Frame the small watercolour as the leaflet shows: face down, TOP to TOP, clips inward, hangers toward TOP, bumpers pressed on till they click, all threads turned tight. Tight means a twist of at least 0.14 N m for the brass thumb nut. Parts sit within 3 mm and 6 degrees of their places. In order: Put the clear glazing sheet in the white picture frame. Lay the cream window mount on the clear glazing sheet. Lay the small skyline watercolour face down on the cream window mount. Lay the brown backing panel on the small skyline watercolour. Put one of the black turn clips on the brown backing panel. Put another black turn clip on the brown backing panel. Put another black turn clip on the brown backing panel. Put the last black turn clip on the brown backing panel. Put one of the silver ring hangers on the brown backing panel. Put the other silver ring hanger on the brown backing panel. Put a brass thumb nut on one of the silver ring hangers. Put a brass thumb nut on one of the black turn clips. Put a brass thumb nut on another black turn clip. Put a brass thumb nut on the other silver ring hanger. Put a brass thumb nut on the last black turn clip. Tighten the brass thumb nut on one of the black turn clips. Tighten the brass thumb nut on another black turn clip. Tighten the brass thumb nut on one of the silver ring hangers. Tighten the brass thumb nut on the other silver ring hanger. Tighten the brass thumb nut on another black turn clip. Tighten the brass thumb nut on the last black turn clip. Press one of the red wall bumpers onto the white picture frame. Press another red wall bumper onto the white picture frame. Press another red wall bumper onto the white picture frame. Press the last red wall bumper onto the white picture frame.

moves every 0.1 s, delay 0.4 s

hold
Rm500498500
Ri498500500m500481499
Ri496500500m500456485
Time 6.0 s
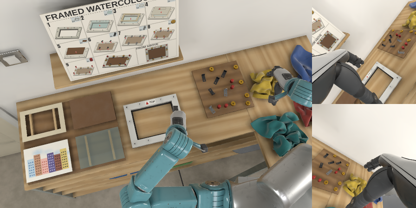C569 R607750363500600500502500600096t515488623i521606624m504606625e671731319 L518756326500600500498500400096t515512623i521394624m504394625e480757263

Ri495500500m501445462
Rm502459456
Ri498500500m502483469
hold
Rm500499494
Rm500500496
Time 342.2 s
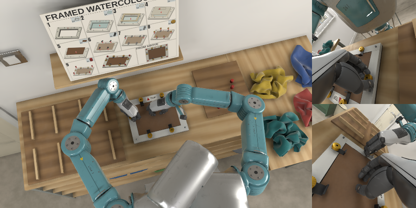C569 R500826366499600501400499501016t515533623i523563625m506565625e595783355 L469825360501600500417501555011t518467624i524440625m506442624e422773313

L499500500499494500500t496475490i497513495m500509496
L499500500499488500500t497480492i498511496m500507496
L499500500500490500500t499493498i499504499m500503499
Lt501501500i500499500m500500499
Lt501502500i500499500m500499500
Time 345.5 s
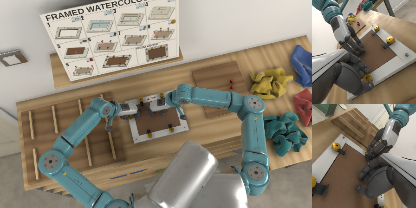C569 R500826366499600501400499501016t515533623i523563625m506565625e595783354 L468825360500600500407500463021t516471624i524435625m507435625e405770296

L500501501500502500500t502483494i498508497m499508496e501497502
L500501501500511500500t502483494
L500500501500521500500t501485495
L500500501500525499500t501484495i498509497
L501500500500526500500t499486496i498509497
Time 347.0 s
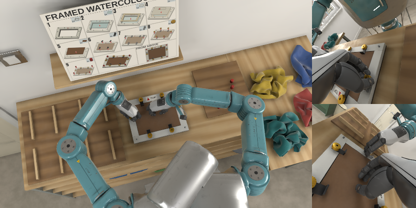C569 R500826366499600501400499501016t515533623i523563625m506565625e595783354 L468825360500600500412500547009t522465623i524442625m505440624e419772311

Lt488481492m501509496
hold
hold
L500500501500489500500t488476488i498511495m501512494
L499500500500479500500t496481493i499509497m500509496
L499500500500483500500t497493498i500503499m500503499e486498490
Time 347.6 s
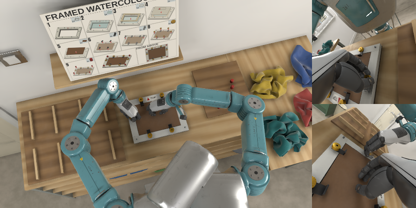C569 R500826366499600501400499501016t515533623i523563625m506565625e595783354 L468825360500600500416500555009t522465623i523441625m505440624e422773313

Lt502500500i500499500m499501500
Lt502501500i499498500m500500499
L499501501t501501499i499497500m500499499
Lt500502500i500497500m500498500
Lt500504500i500496500m500496500
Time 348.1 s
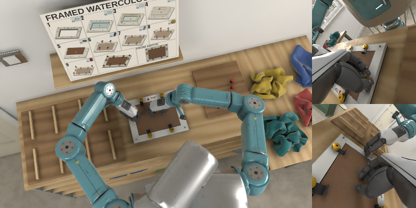C569 R500826366499600501400499501016t515533623i523563625m506565625e595783354 L468825360500600500407500537010t520465624i524442625m505439625e418773309

Li500496500
Lt500502500i500498500
Lt497502500i500498500
Lt496502501m501500501
Lt495502501i500499501m501500501
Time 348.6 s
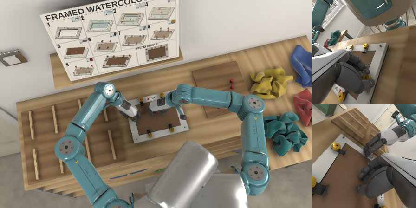C569 R500826366499600501400499501016t515533623i523563625m506565625e595783354 L468825360500600500407500537018t522469624i524437625m505435625e417772309

L500500501i500499501
L500497501t498501500
R503507500 L500493501m500499500
R503496500 L500489501t499500500
R503485500t500498501i500501500m500498500 L500488501500497500500t499497500i500504500m500503500
R503483497500496500500t501511498i500494499m500492498 L503491505500482501500t499495500i500506500m500505500
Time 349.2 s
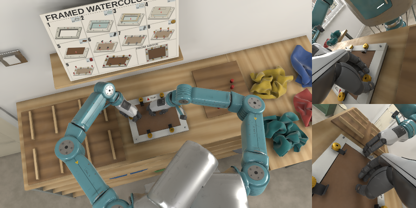C569 R500826366499600501400499501016t515533623i523563625m506565625e595783354 L468825360500600500407500537024t517473625i524434626m506434625e417772309

R505491493500492500500t502523493i499488497m500487496 L505496509500464501500t500495500i500506500m500505500e483495484
R507498491500489500500t500499501i500500501m500499501 L506500511500455500500t500495500i500506500m500505500e480493480
R505500493500492500500t499496503i501499502m500499502 L504501508501469499500t500495500m500505500
Rt499493504i501500502 L502500503501488499500t500497500i500502500m500502500
Rt500502499i500497499m500497499 Lt500493498i499505498m500504498
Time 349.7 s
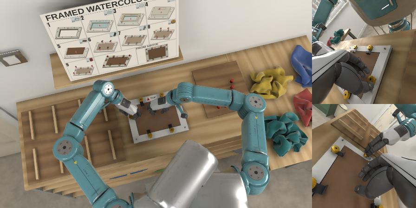C569 R501822365500600501400500500016t515532624i523563625m506563625e595781355 L468820361499600500404500527019t515471624i524437626m506436626e416770308

Rt500501500i500498499m500499500 Lt500499500i500501500m500501500
R501500499500499500500 L501500501500497500500t500495499i500503499m500503499
R502499496500496500500 L503499503500488499500t501492498i500504499m500504499
R505498493499493500500 L504499506500478499500t500501500i500499500m501500500
R508498490499489500500 L505500508500468500500m500498501
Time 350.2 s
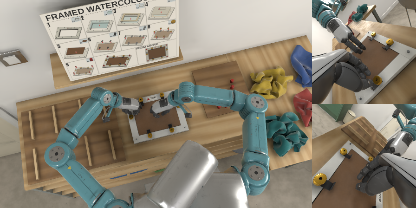C569 R503821362500600501401500489006t515537624i524558625m506557625e597781355 L470820364500600500401500484006t515464624i523443625m506442625e410768302

R510499488500486500500 L506500510500461500500
R510499487500485500500 L507499510500458499500e498482498
R510499487500484499500 L506500510500458499500e502487502
R510499487500484499500 L506500510500459500500e508494509
R511499486500483500500 L506500512500456500500
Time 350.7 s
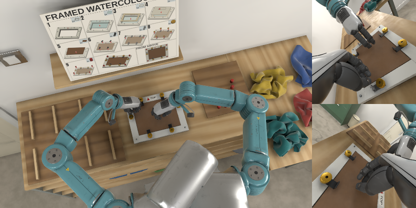C569 R505820360500600500402500479006t515537624i524557625m506557625e598781354 L471820366500600500410500456002t516461623i523444625m507444625e408766300

R512499485500482500500 L507500513500452500500
R512499485500483500500 L508499514500449500500
R511499486499484500500 L508499514500447500500e538500533
R509499488499486500500 L507500514500447501500e546500534
R507499491500488500500 L507500514500448501500e551502532
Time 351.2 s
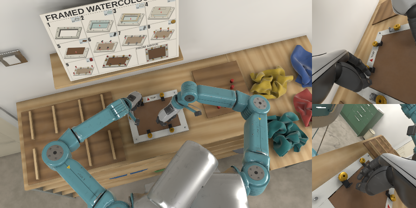C569 R510820352500600500412500452006t515537624i524557625m506557625e599782354 L475820372500600499466499406005t515463624i524443625m506443625e410761303

R505502494500492499500 L507502511500455501500e548505526
R503505497 L505505508500464501500
R501504499500499500500 L503505504500479501500
L501502501
hold
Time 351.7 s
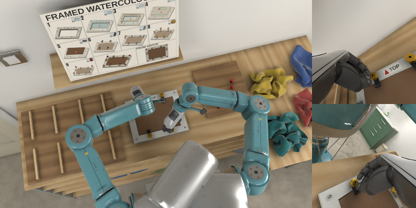C569 R516819346499600500429500430006t515537624i524557625m506557625e600782354 L479819380501600500555500417005t515463624i524443625m506443625e431762319

hold
hold
hold
R500500499
L501500499
